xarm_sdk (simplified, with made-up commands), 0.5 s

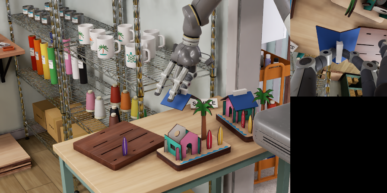R 601 118 186, 14 13 -98, -35 93 7, 7, tips 0 -15 175, 30 100 174, 0 15 177, -30 99 175. Camera -804 1005 837, 82 -43 -38, -48 -88 -4
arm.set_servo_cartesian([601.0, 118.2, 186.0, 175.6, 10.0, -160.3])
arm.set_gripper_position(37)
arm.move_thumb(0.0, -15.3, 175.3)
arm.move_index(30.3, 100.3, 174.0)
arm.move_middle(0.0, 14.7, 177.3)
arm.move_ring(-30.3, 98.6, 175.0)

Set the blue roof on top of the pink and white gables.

arm.set_servo_cartesian([529.2, 161.5, 261.5, 175.5, 9.7, -167.5])
arm.set_gripper_position(0)
arm.move_thumb(0.0, 9.1, 162.4)
arm.move_index(30.3, 94.9, 176.1)
arm.move_middle(0.0, -23.3, 156.3)
arm.move_ring(-30.3, 94.7, 176.2)
